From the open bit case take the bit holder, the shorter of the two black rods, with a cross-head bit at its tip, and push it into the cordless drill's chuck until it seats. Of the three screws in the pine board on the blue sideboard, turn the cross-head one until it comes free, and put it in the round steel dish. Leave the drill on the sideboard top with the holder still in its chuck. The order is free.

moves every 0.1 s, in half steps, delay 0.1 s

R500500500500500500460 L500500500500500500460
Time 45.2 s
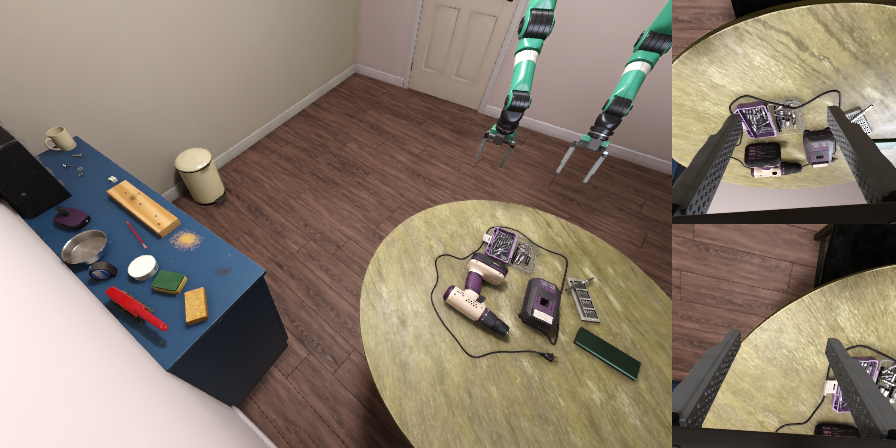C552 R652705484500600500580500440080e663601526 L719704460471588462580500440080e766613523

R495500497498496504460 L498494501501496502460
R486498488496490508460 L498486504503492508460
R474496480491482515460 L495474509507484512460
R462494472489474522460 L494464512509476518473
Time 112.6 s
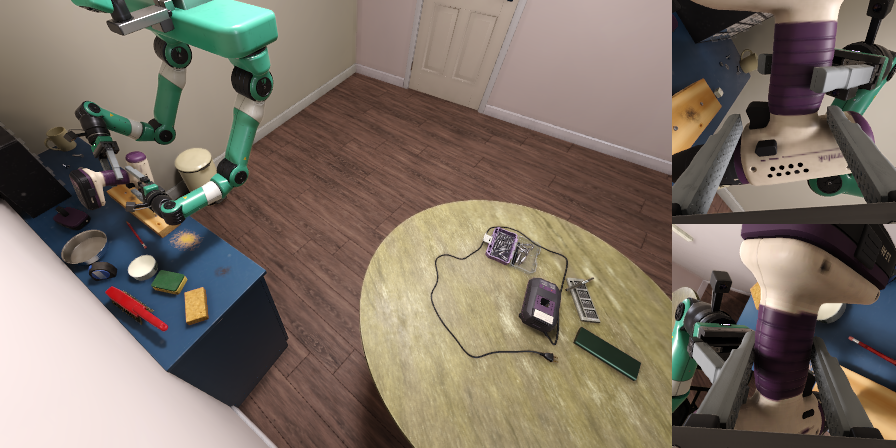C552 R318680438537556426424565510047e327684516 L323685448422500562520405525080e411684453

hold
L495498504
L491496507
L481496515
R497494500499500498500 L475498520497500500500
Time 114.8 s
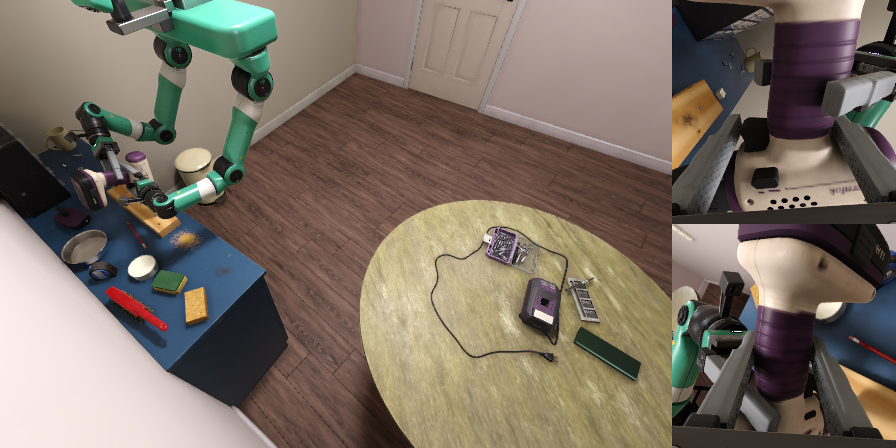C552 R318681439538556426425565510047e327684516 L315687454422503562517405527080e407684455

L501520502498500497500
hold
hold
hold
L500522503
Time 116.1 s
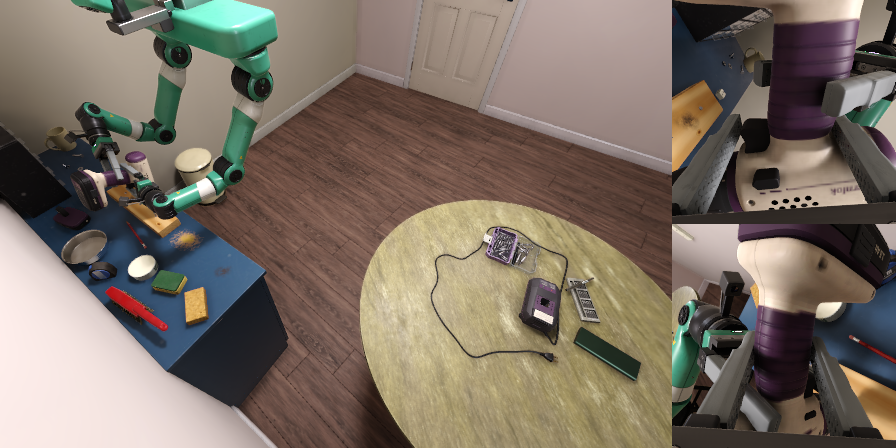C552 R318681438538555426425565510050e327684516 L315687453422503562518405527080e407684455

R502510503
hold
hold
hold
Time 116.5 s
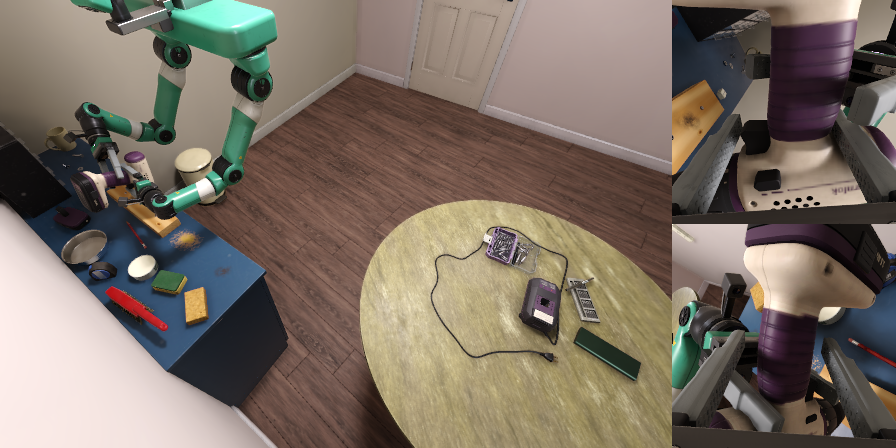C552 R318681438538555426424565510072e327685516 L315687453422504562517405527080e407683455

R502502503
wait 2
L505520503
hold
R504502505
R507502505
hold
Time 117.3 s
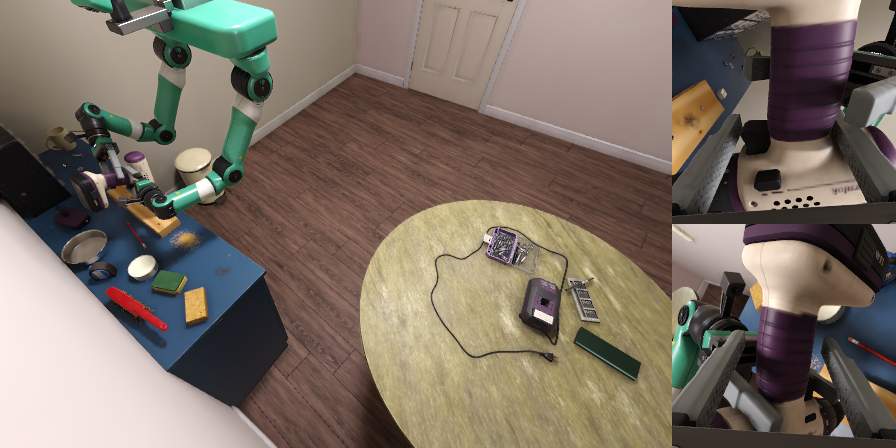C552 R318681438538555426424565510072e327685516 L315687453422504562517405527080e407683455

hold
hold
R501498504
R493488521
R480474539499504498500
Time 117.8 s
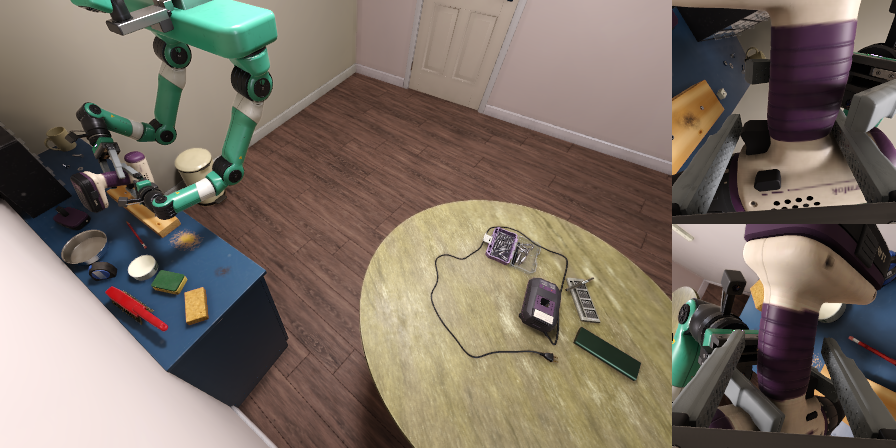C552 R318681439538555426424565510072e327685516 L315687453422504562517405527080e407683455

R463462563494514492500
R451458577490522487500
R445484585483528491500
R446516584479528499500
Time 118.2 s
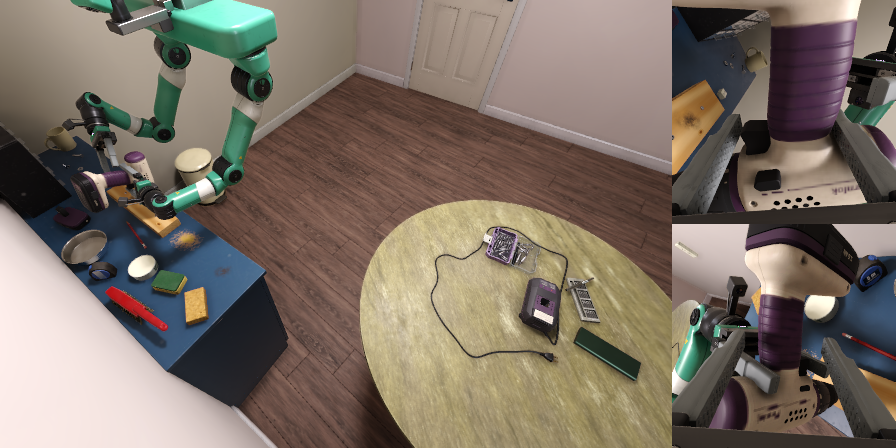C552 R312675448534551421428568513072e325685521 L315687453422504562517405527080e407683455

R451550583475530510500
R460570581475530517500
R466578579479532525500
R473576578483532527500
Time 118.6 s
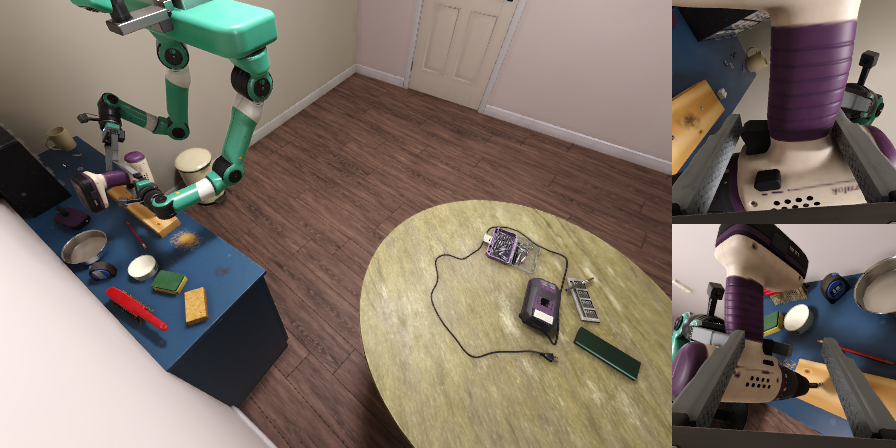C552 R303683462517540410427567516072e334692534 L315687453422504562517405527080e407683455

R480570577488534530500
R486566578491536530500
R493560577497536531500
R500556577500536528500
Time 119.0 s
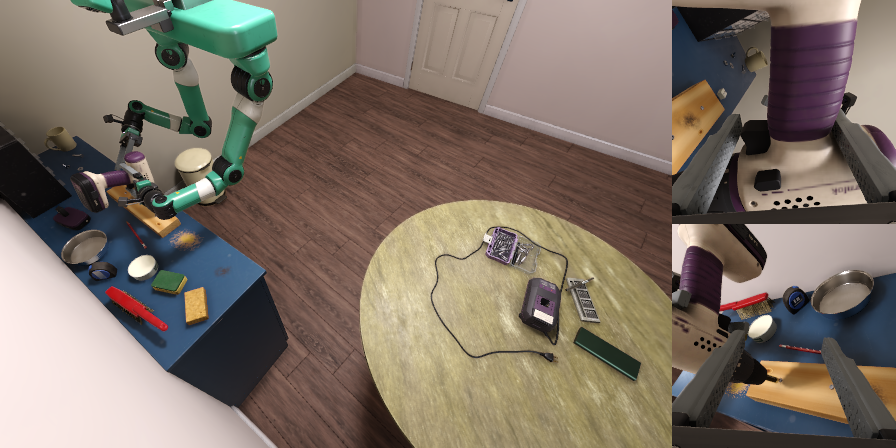C552 R299694475492533406421556526072e355696543 L315687453422504562517405527080e407683455

R506552575504536527500
R510548574508538527500
R513544571513538526500
R518542570516538526500
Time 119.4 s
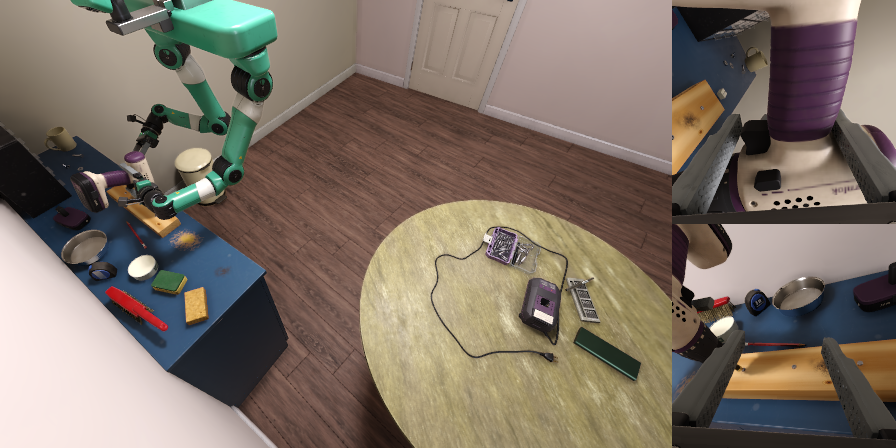C552 R300703487468532411420542544072e376694544 L315687453422504562517405527080e407683455

R522538567519536523500
R526536561522534521500
R523534551522530521500
R514536537521524519464
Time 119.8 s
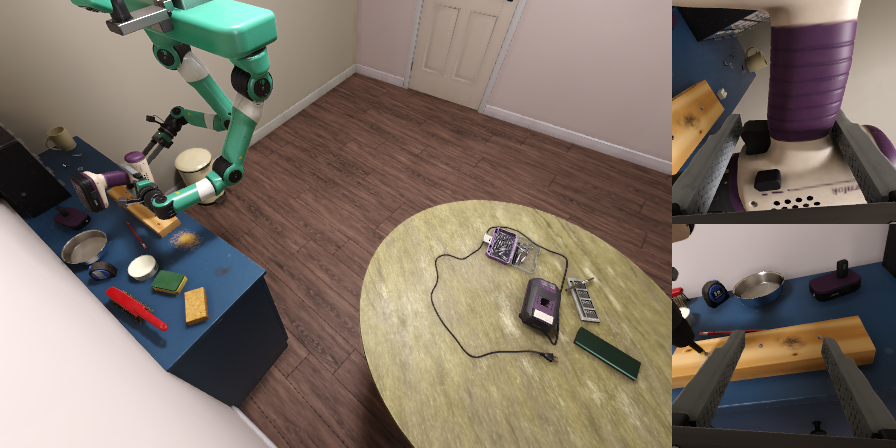C552 R303709498446534423427526563072e394686538 L315687453422504562517405527080e407683455

R504540517516518520500
R493544495511512520500
R485546471506504521500
R480548449501498520500
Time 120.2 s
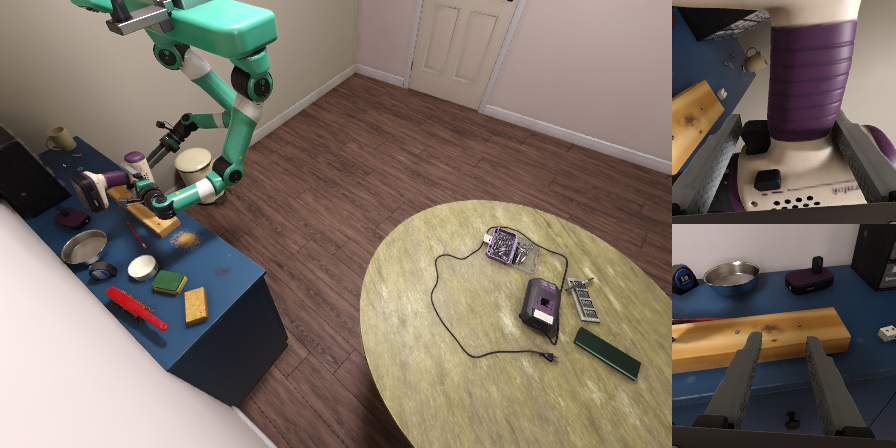C552 R303715500434533432432512572036e403681543 L315687453422504562517405527080e407683455

R483546427498494517500
R490544408494490515500
R509538396493488513500
R528536391493490511500
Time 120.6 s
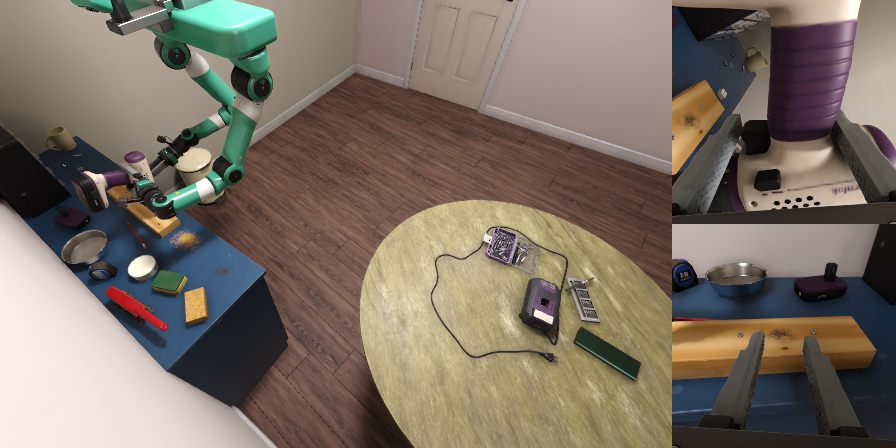C552 R300723487434526429428506569036e389686565 L315687453422504562517405527080e407683455

R549536392495490509500
R569536397495490509500
R586530406496490511500
R602522416494490512500
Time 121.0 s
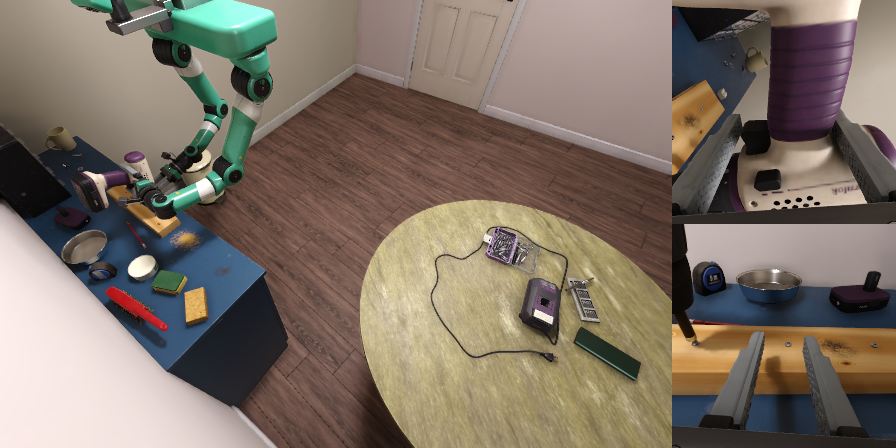C552 R308729469437519425424503565036e368691569 L315687453422504562517405527080e407684455

R603516433495490509500
R592512452496492508500
R567506472
R538504487500496503500
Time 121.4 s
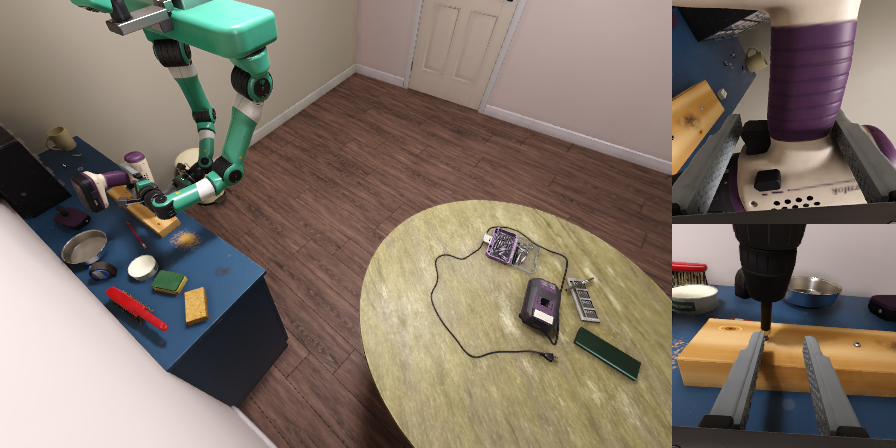C552 R323731458440513421421501561036e355694561 L315687453422504562517405527080e407683455

R517502496
hold
hold
hold
R490502487495500504500
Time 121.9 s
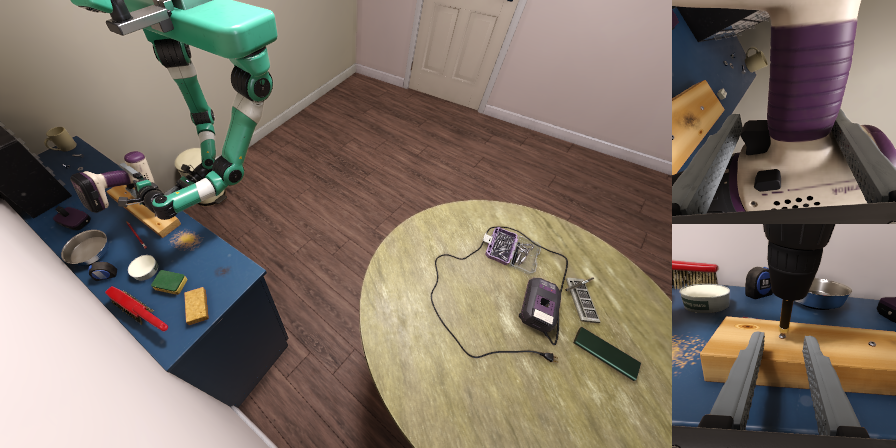C552 R327732457441512421420500560036e354695558 L315687453422504562517405527080e407683455

R479504471492500506500
R468506454487500510500
R464506449487500510500
R465506453489500509500
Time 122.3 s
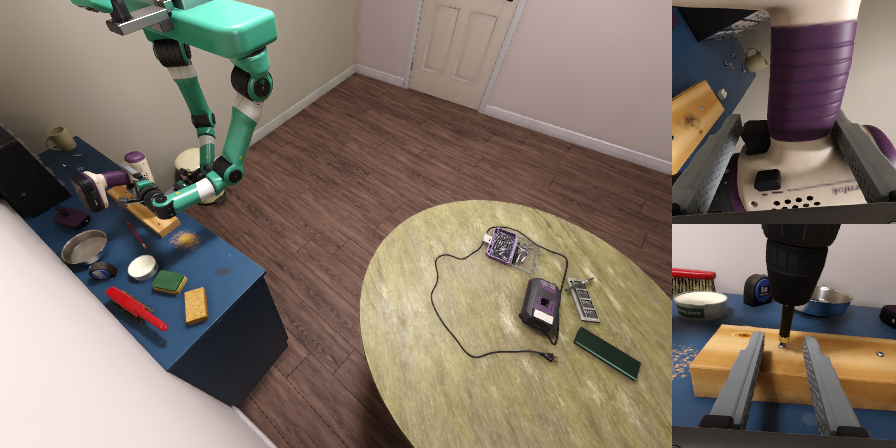C552 R323732452440506420420500560036e356696554 L315687453422504562517405527080e407683455

R469504458
R473504463497500502500
R474504464
R474506467
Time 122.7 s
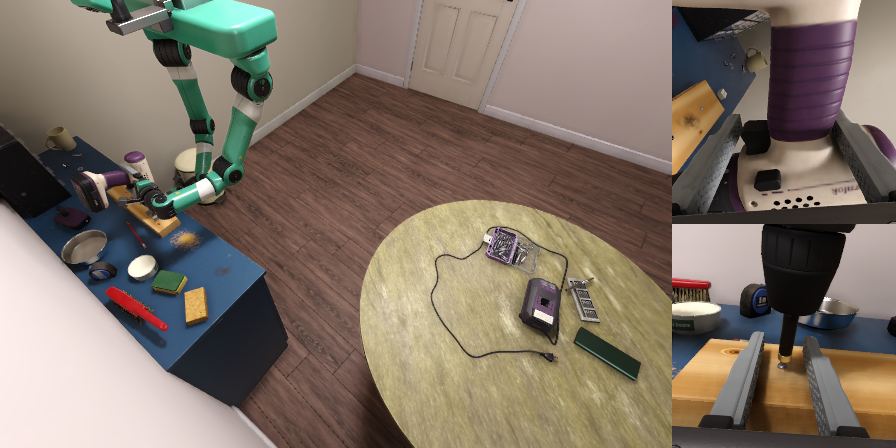C552 R317733444440501420420500560036e357696543 L315687453422504562517405527080e407683455

R476506470
R484504480500500500500
hold
hold
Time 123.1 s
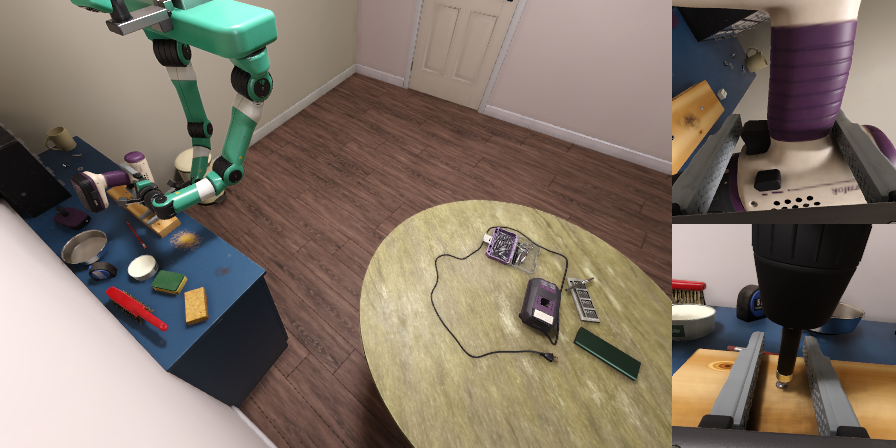C552 R313733439440500420420500560036e356696537 L315687453422504562517405527080e407684455

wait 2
R502502499
R500502497
R498502494
R497500492
